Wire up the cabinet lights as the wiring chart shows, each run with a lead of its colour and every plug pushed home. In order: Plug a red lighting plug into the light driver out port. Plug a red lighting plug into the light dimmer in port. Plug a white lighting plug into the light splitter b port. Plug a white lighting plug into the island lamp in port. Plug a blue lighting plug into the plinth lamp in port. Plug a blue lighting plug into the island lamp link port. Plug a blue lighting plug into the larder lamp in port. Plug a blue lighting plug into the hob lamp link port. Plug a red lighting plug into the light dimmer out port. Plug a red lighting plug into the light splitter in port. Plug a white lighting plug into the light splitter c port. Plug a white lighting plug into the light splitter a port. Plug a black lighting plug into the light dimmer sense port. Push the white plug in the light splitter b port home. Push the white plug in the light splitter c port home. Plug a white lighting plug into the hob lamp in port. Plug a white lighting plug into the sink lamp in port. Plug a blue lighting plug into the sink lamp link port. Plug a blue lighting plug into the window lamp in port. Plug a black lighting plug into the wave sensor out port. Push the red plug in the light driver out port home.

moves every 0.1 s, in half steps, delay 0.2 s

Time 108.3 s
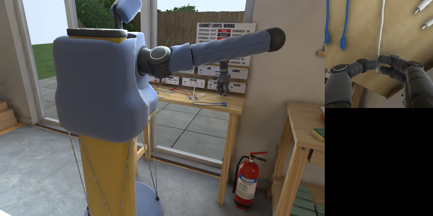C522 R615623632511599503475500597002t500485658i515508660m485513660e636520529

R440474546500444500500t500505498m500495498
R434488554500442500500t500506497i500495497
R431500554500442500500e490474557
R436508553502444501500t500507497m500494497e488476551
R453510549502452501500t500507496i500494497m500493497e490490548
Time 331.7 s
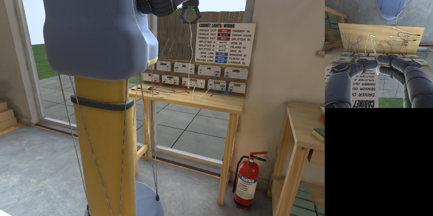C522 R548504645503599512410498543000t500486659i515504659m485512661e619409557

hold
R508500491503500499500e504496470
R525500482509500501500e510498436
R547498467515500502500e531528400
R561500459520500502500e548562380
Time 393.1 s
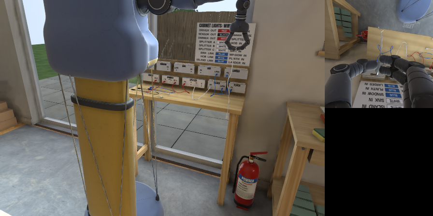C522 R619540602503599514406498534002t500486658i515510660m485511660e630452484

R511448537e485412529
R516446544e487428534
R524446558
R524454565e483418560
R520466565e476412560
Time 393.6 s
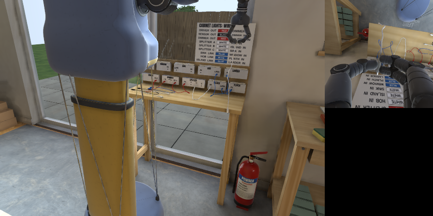C522 R624527613503599514406498534002t500486658i515510660m485511660e626426495

R514480550e481438549
R509490533
R507494520
R503496511
R499498506
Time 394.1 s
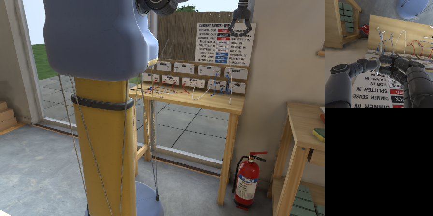C522 R628521625503599513406498534002t500486658i515510660m485511660e622411508

R496498502
hold
hold
hold
hold
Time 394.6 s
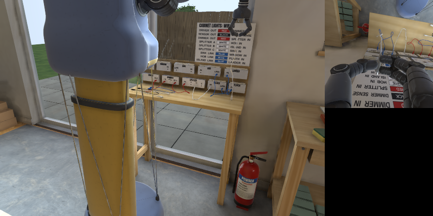C522 R629521627503599514406498534002t500486658i515510660m485511660e622411508

hold
R495500497
hold
hold
hold
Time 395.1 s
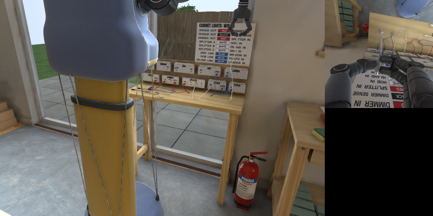C522 R629521627503599514406498534002t500486658i515510660m485511660e622411508

hold
hold
R494498490
R492498482
R492498470
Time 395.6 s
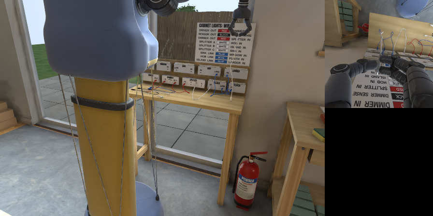C522 R629521626503599514406498534002t500486658i515510660m485511660e622411507

R492498458
R491494441
R487496427e507556425
R480502432e497534433
R469512447498502499500e481490457
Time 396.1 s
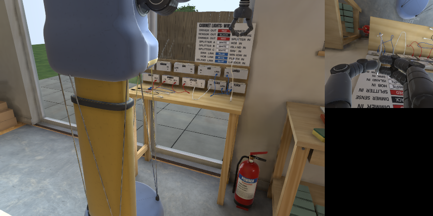C522 R627520615503599515406498534002t500486658i515510660m485511660e623420493

R455526474e485476486
R441540498e502496508
R433556519e515506534
R428564527e515498553
R431566531e508480565
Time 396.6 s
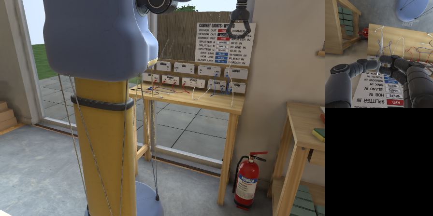C522 R615529609504599514406499534002t500486658i515510660m485511660e622419492

R433562530e508484565
R436562530e512496567
R439562529
R442564531
R442564531
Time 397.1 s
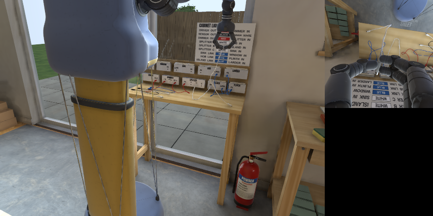C522 R600544616504599513406499535002t500486658i515510660m485511660e624414513

R442564531
R441564533
R441566533
R440570534
R444572536
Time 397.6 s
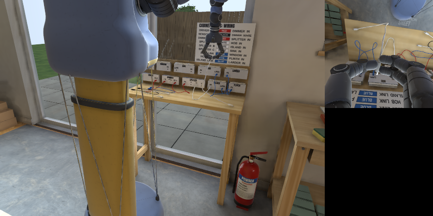C522 R583564626504599513406499535002t500486658i515510660m485511660e624414540

R449574540
R455578541
R465574540
R474564533
R482548527
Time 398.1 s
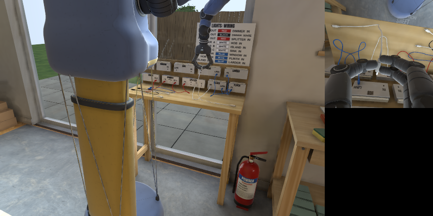C522 R571584636504599513406499534002t500486658i515510660m485511660e621422571

R490534517
R493522512
hold
hold
hold
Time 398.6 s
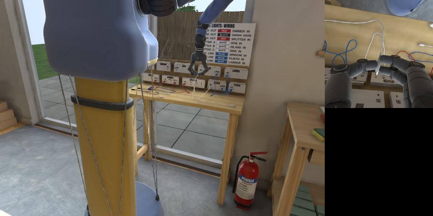C522 R568592641504599514406499534002t500486658i515510660m485511660e620428580

hold
hold
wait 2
R498502499
hold
R498500499
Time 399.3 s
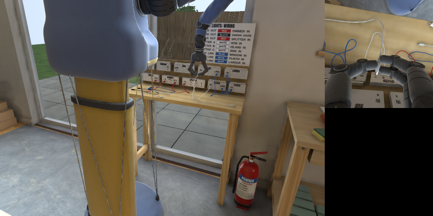C522 R568592641503599514406498534002t500486658i515510660m485511660e621428580

hold
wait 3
Re502506489
Re502508485
R497498498e500508484
R497496501e497504485
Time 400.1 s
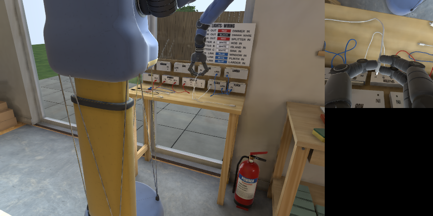C522 R568593641503599514406498534002t500486658i515510660m485511660e621429579

Re497508482
Re498512480
Re497512477
Re497512477
Re495514476
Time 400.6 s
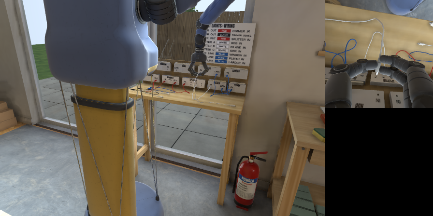C522 R568592641503599515406498534002t500486658i515510660m485511660e620431574

Re495514476
Re495516476
Re495514476
Re495514476
Re495516476
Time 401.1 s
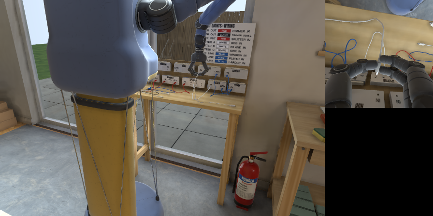C522 R568592641503599515406498534002t500486658i515510660m485511660e618435568

Re495518476
Re493518477
Re494518475
Re494518475
R498502499e493518477
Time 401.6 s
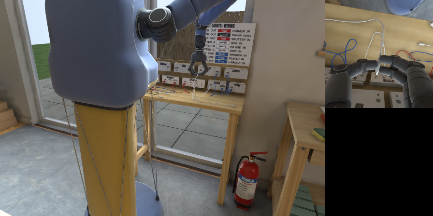C522 R568592641503599515406498534002t500486658i515510660m485511660e617439562

Re493520477
Re495518481
Re496512486
R497502501e498508492
Re499508495
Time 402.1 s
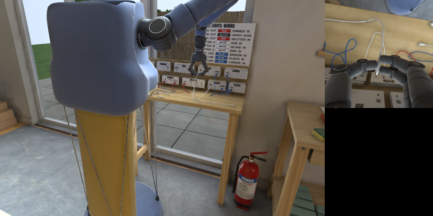C522 R568592641503599515406498534002t500486658i515510660m485511660e615443557

hold
hold
hold
hold
R498508503
R500516507
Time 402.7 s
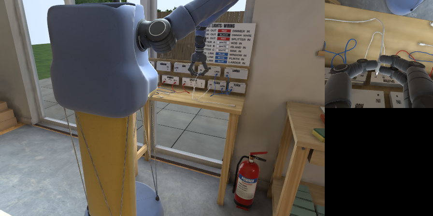C522 R568592641503599514406498534002t500486658i515510660m485511660e615444556

R503528515
R506536522
R508552530
R512562539
R515572549
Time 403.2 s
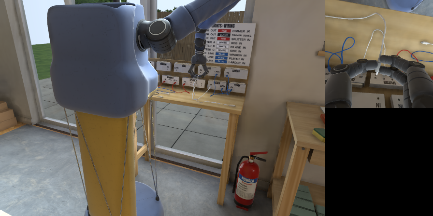C522 R570599645503599514406498534002t500486658i515510660m485511660e615448564

R519576555
R520570556
R520556556
R518538548
R514526539
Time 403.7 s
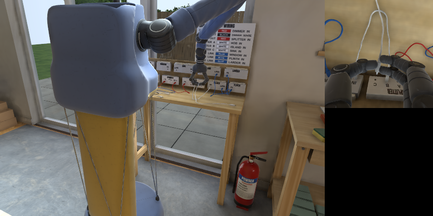C522 R575618659503599513406498534002t500486658i515510660m485511660e615459582

R510516527
R506510517
R504506509
R501504505
hold
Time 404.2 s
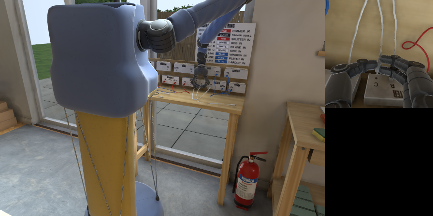C522 R579623668503599514406498534002t500486658i515510660m485511660e614463587

R497502501
hold
hold
hold
R498500492
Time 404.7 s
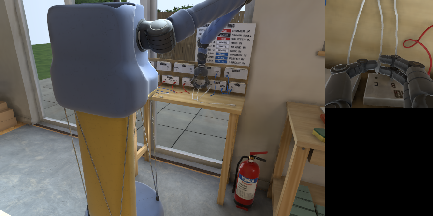C522 R579624668503599514406498534002t500486658i515510660m485511660e614463588

R498502483498504499500
R499504469496506500500
R499508462496508500500
R498516460496508500500
R498526464496506500500
R498528476496504500500
